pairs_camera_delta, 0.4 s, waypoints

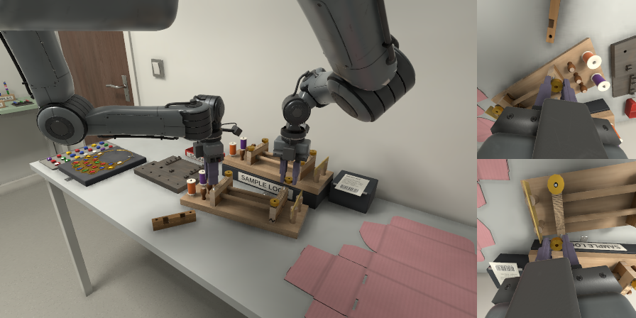R 149 58 802, -1 91 42, -93 -16 34, 25. L -80 56 805, -1 91 42, -38 -39 84, 23. Base. Camera 503, 1 -91 -42

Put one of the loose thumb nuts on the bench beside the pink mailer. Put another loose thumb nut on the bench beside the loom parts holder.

R: position x=+34 y=+9 z=-24 rotation rx=-0.3 ry=+40.8 rz=+18.8 grip=-25 | L: position x=-53 y=-11 z=+18 rotation rx=-0.3 ry=+32.0 rz=+14.8 grip=-23 | base forward=+0 left=+0 turn_left=+0.0
